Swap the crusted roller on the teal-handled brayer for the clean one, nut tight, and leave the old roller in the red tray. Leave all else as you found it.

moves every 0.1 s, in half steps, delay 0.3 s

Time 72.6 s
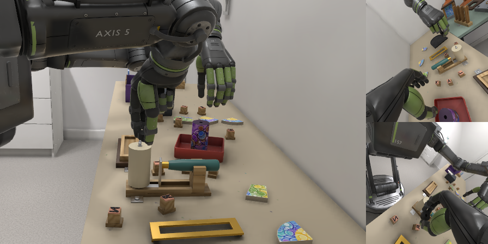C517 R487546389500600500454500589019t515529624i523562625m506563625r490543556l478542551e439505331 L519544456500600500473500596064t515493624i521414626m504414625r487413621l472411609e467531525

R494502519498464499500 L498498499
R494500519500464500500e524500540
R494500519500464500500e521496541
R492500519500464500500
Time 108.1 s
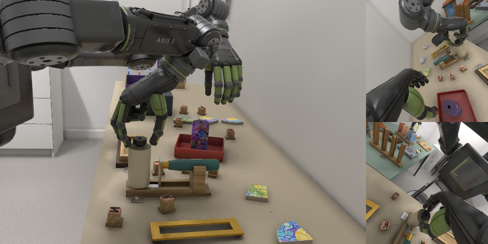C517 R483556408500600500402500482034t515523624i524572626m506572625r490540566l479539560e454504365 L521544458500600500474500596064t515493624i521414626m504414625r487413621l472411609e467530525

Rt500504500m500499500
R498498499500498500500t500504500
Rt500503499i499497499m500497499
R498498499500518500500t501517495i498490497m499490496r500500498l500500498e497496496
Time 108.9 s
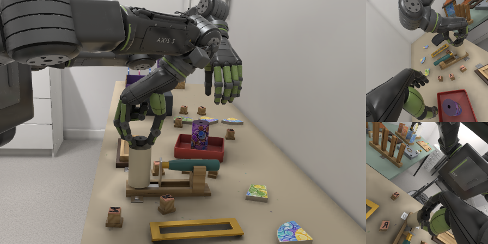C517 R483556409500600500400500490018t514530624i524562626m506564626r490540565l479539559e454504364 L521544459500600500474500596064t515493624i521414626m504414625r487413621l472411609e467530525

R496498498500600500500t504521493i498490497m499488495l500500498e475524409
R496498498500602500500t504519494i498491497m499489496r500500497l500500498e468534403
R497498496503602499500t503517495i498492498m500490497l500500498
R499498497501600498500t503515496i499493498m500491497r500501497l500501498
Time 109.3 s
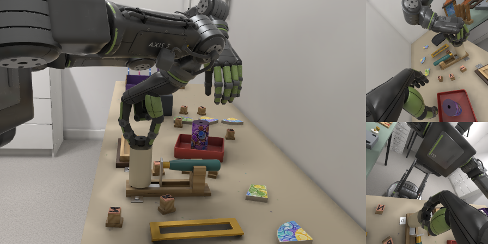C517 R483556408500600499416500554017t514530624i524560625m506564625r490540561l479540555e449505347 L521543458500600500474500596064t515493624i521414626m504414625r487413621l472411609e467530525

R498498499501600498500t503514496m500492497l500501498e443464437
R496500498501600498500t502512497i499494498r500501498
R496498498501600498500t502511497m500493497r500501498e440430472
R496498498501594498500i499495498l500501499
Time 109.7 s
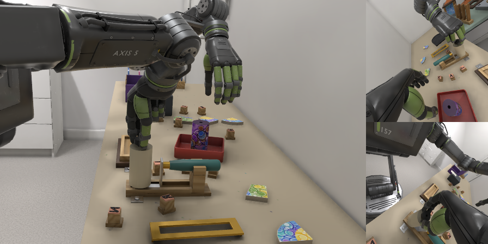C517 R483556408499600499475501597018t515529624i524561626m506564626r490540558l479540553e439504331 L521543458500600500474500596064t515493624i521414626m504414625r487413621l472411609e467530525

R498498499501586498500m500494498r499501499
R497496501500580500500t502512497r499502499e455380566
R496496503500574500500t502514496i499494498m499492497
R496496500500568500500t503515496i498493498m499491497
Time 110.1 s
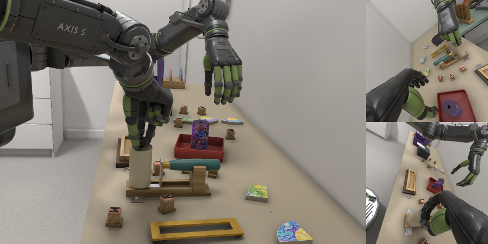C517 R483556408500600500545500589018t515529624i524561625m506563625r490541556l478541551e427487329 L521544458500600500474500596064t515493624i521414626m504414625r487413621l472411609e467530525

R496494498500564500500e454400648
R498494499498558499500e466438621
R498496499500552500500e480470578
R499498497501550498500e492486548
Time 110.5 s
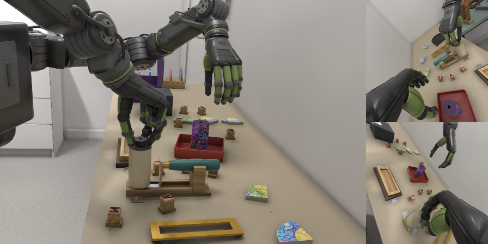C517 R482557408499600500584501554018t515529624i524561625m506563626r490543556l478542551e417462355 L521543458500600500474500596064t515493624i521414626m504414625r487413621l472411609e467530525

R499496497501550498500t502513496i499493498m500492497e502494530
R499498502500568500500e517506519
R499498502502588501500i499494498e536520513
R497498501500592500500e550530509
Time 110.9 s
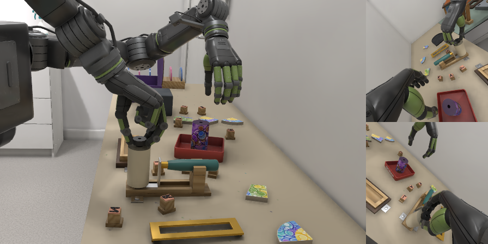C517 R482556408500600500598500518018t515529624i523561625m506563626r490543556l478542551e415457367 L521543458500600500474500596064t515493624i521414626m504414625r487413621l472411609e467530525

R498496499500584500500t501513497m500493497e559536505
R496498498500574500500e558540502
R497498496500564500500e555542500
R496498498500554500500e548542499
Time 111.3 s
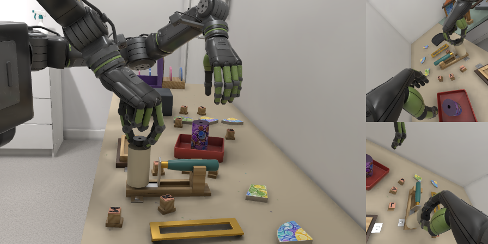C517 R482556409500600500591500458018t515529624i524561625m506563626r490543556l478542551e424463369 L521544459500600500474500596064t515493624i521414626m504414625r487413621l472411609e467530525

R498498499500546500500e543540501
R497498496497540501500e536536501
R497496496497536501500t504512497i500495499e530532503
R496498498500534500500t505511497i500496499e526530503
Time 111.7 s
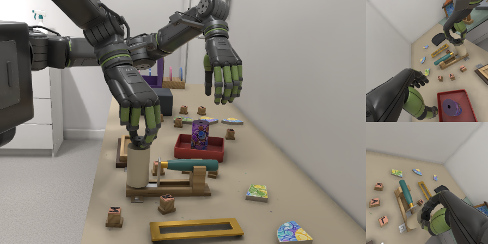C517 R482556409500600501563501423018t513529624i524561625m506564626r490543556l478542551e435472369 L521544458500600500474500596064t515493624i521414626m504414625r487413621l472411609e467530525

R498498499500532500500t506511497
R499498497500532500500t506510498i499497499m499493497
R498496499500532500500t507510498i499498499e517518511
R498496499500532500500m499492497e521528503
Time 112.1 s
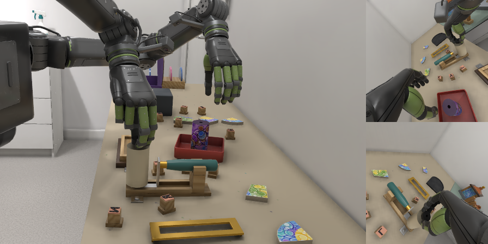C517 R482556409500600500540500409018t512529624i524560625m507564626r490543556l478542551e440477370 L521544458500600500474500596064t515493624i521414626m504414625r487413621l472411609e467530525

R497498496500532500500e523532499
R497498496500532500500e523532499
R496498498501532498500t508512497m499491496e521532500
R498498499500520500500
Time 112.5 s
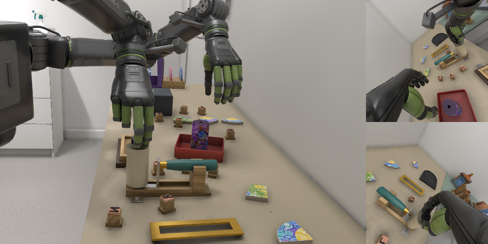C517 R483556409500600500518500402018t512529624i524559625m506565626r490543556l478542551e444482371 L521544459500600500474500596064t515493624i521414626m504414625r487413621l472411609e467530525

R498498499500508500500
Rt509513496i499498499m500490496
Rt509514496i499497499
Rt507511497m500492497
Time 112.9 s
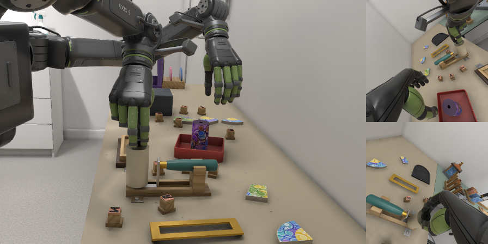C517 R482556409500600500501500400018t512529624i524559625m506565626r490543556l478542551e446487371 L521544458500600500474500596064t515493624i521414626m504414625r487413621l472411609e467530525

Rt503504499i500499500m500497499
Rt500499500i500501500m500501500
Rt500497500i500503500m500503500
Rt501495500i500506500m499505500
Rt502491500i500513500m500509499r500499502l500500502
Rt502494500m500506499r500498506l500499504
Rt502497500r500499504l501497504
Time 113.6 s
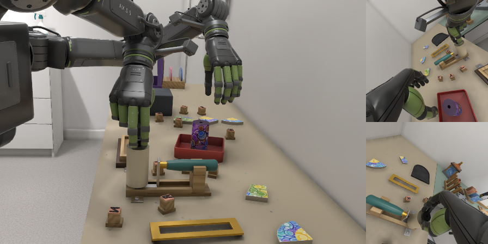C517 R482556409500600500500500400023t512526624i524561625m506567626r490543556l478542551e446486371 L521544458500600500474500596064t515493624i521414626m504414625r487413621l472411609e467530525

Rt501500500i499502500m501500500r500499503l501498505
Rt501501500r500498504l500500503
Rm500499500l500501503
Rl500500502
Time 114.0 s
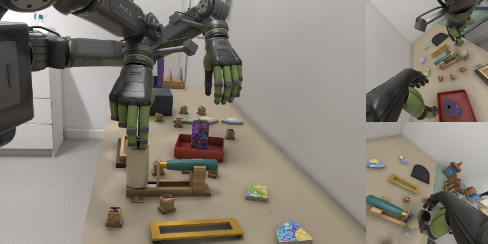C517 R482556409500600500500500400039t514520624i524573625m506574625r490541560l478540555e446486371 L521544458500600500474500596064t515493624i521414626m504414625r487413621l472411609e467530525

Rr500500502
R499498497500498500500
R496498498500482500500r500501501
R496498498500464500500r500501501l501500501
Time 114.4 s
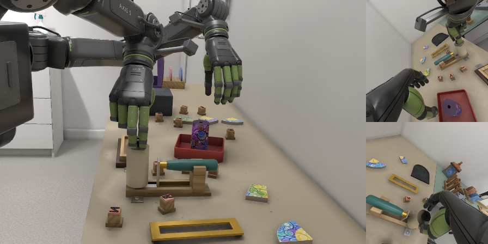C517 R482556409500600500500500400037t515521624i523573625m506573625r490539565l478540559e446486372 L521544458500600500474500596064t515493624i521414626m504414625r487413621l472411609e467530525

R496496500500456500500
R496496500500454500500
R496498498500454500500
R496498498501454498500
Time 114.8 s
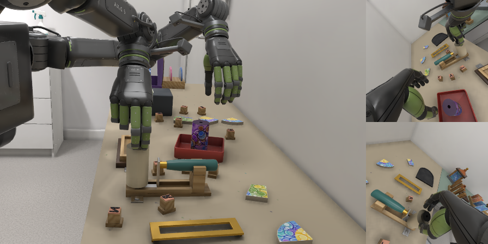C517 R482556409500600500522500402037t515521624i523573625m506573625r490540566l479539560e445485369 L521544458500600500474500596064t515493624i521414626m504414625r487413621l472411609e467530525

R496498500501454498500
R496498500500456500500
R498498499500470500500
R498498499
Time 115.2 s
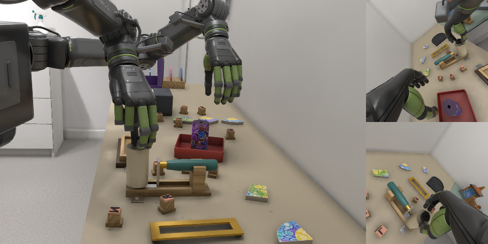C517 R482556409500600500554500416037t515521624i523573625m506573625r490540566l479539560e443484362 L521544458500600500474500596064t515493624i521414626m504414625r487413621l472411609e467530525

hold
hold
R495498497t500504500i500497500m500495500
R493498496500502500500t500511500i500490500m500489500
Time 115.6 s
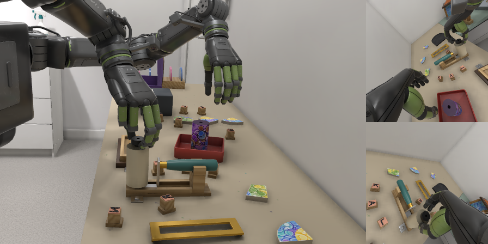C517 R482556409500600500565500424037t515521624i523573625m506573625r490540566l479539560e443484359 L521544458500600500474500596064t515493624i521414626m504414625r487413621l472411609e467530525

Ri500490500
R498498499500502500500t500503500i500494500m500495500
R498498499i500501500
Rt502515495i499495498m500493497r500500499l500500499
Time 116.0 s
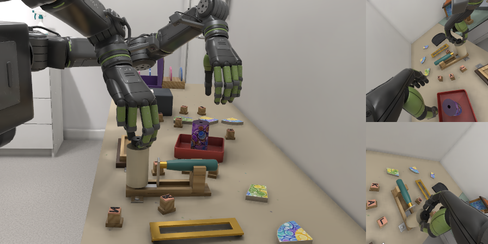C517 R481556409500600500564500423022t515528624i523565625m506564625r490540566l479539560e443484359 L521544458500600500474500596064t515493624i521414626m504414625r487413621l472411609e467530525

R496498498500502500500t504531488i498487495m499486493r500500497l500500497
R498498499500504500500t505539481i498481493m499481490
R498496499500512500500i498481493m499481490r500500497
R498496499500522500500i497480493m500481491r500500497l501501498
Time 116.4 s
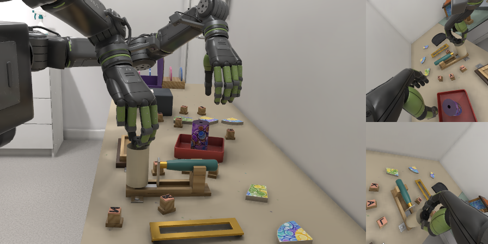C517 R481556409500600500563500422018t514531623i523564625m506563625r490540565l479540559e443484359 L521544458500600500474500596064t515493624i521414626m504414625r487413621l472411609e467530525

R498498499500528500500t507534484i496481493l501501498
R498498499501528498500t508532486i497483494m500482492r500500497l501501498
R498496499501528498500t509528488i498486495m499484493r500500497l500500498e505498521
R496496498500528500500t509525491i498489497m498486495l500500498
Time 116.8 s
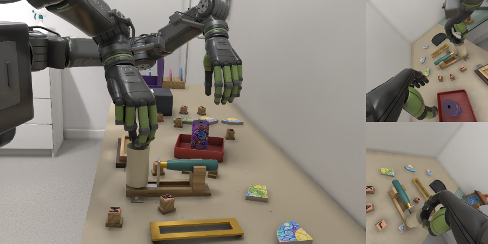C517 R481556409500600500552500414017t511532623i524563625m507563625r490540561l479540556e444484362 L521544458500600500474500596064t515493624i521414626m504414625r487413621l472411609e467530525

R497498496500528500500t510521493i498492497m498488495r500501497l500500498
R497498496500528500500t511518495i498493498m498489496l500501498
R498498499500528500500t511515496i498494498m500491496l500501498
R498498499500526500500t511515496i498495499m500490496r500501499
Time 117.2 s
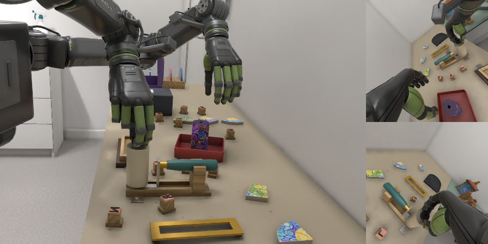C517 R481556409500600500534500406017t510531623i524563625m506564626r490540558l479541553e445484366 L521544458500600500474500596064t515493624i521414626m504414625r487413621l472411609e467530525

R496498498500516500500t511515496i498496499
R496498498t508518494i499495498m499488495r500502499
Rt508520493i499494498m499487494
Rt508521493m499486494
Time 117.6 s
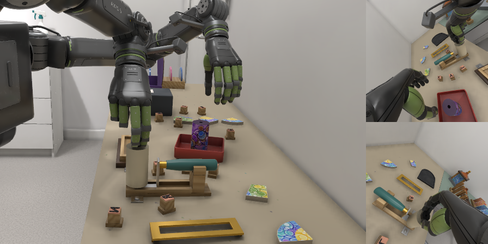C517 R482556409500600500517500402018t514530624i523562625m507565626r490541557l478542551e446486369 L521544458500600500474500596064t515493624i521414626m504414625r487413621l472411609e467530525

Rt506517495i499495499m499489496
Rt502506499i499498500m499496499
Rt500499500i500501500m500501500
Rt500497500i500503500m500503500
Rt501495500i500506500m500505500
Rt501492500i500510500m500508499r500500503l501498502
Ri500510500m500506499r500499504l501498505
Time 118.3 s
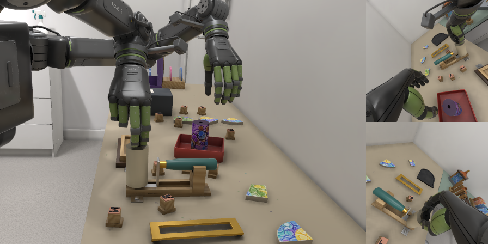C517 R481556409500600500517500402021t513529624i524562625m507566626r490543556l478542551e446486369 L521543458500600500474500596064t515493624i521414626m504414625r487413621l472411609e467530525

Rt501496500i500505500r500498507l500499504
Rr500499504l500499503
Rm500499500r499501503
Rr500500502l500500502
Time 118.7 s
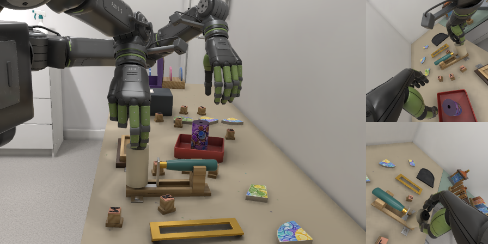C517 R481556409500600500517500401037t514521624i524573625m507573625r490542559l479540554e446486369 L521543458500600500474500596064t515493624i521414626m504414625r487413621l472411609e467530525

Rr500500502l500500502
hold
R498494499t500494500i500507500m500507500r500499501l501500502
R496482498t500489500i500511500m500512500r500499501
R496466498502498501500e487482500
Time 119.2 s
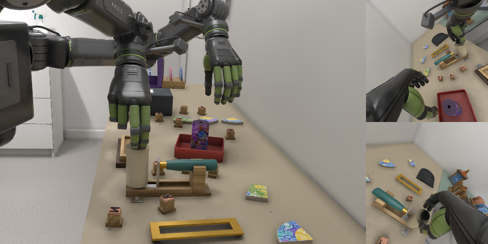C517 R481556409500600500517500401038t515520624i524573625m507573625r490541564l478539558e446486369 L521544458500600500474500596064t515493624i521414626m504414625r487413621l472411609e467530525

R499442497502488501500r500500501e470458502
R499424497501478498500e461448497
R496416498501474498500e463456489
R496420498500474500500e471468486
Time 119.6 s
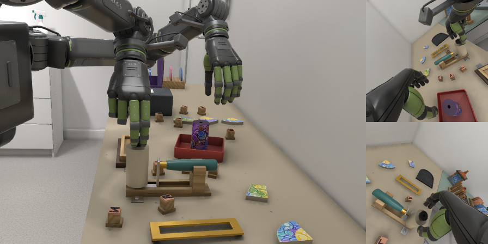C517 R481552409499600500519500402058t515511624i524583625m507584625r490540565l479539559e442481369 L521544458500600500474500596064t515493624i521414626m504414625r487413621l472411609e467530525

R498438499500480500500
R498460499500486500500
R498482499
hold
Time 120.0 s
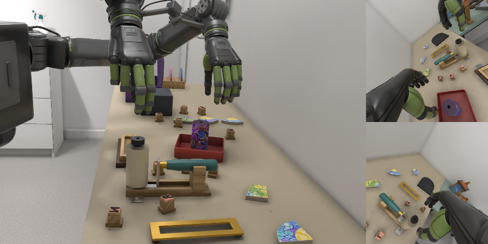C517 R481534409500600500536500407060t515510624i524584625m507584625r490541566l479539559e436473366 L521543458500600500474500596064t515493624i521414626m504414625r487413621l472411609e467530525

hold
hold
hold
hold
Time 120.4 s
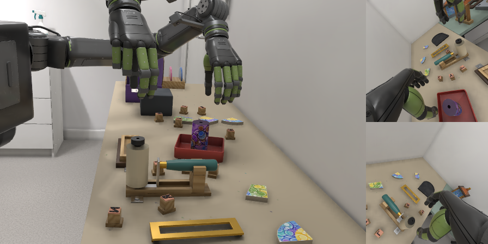C517 R481531409500600500540500409060t515510624i524584625m507584625r490541566l479539559e435473365 L521544458500600500474500596064t515493624i521414626m504414625r487413621l472411609e467530525

hold
hold
hold
hold
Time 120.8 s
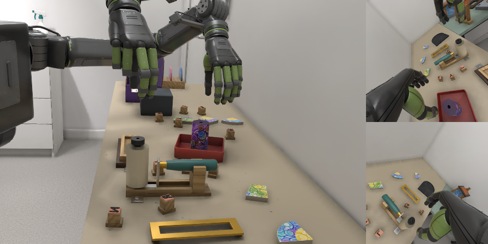C517 R481531409500600500540500409060t515510624i524584625m507584625r490541566l479539559e435473365 L521544458500600500474500596064t515493624i521414626m504414625r487413621l472411609e467530525

hold
hold
hold
hold
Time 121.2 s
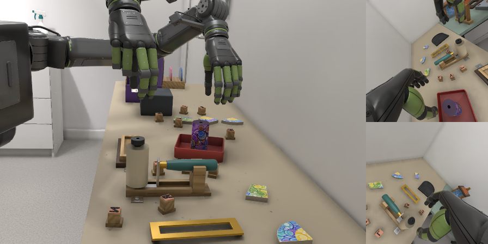C517 R481531409500600500540500408060t515510624i524584625m507584625r490541566l479539559e435473365 L521544458500600500474500596064t515493624i521414626m504414625r487413621l472411609e467530525

done
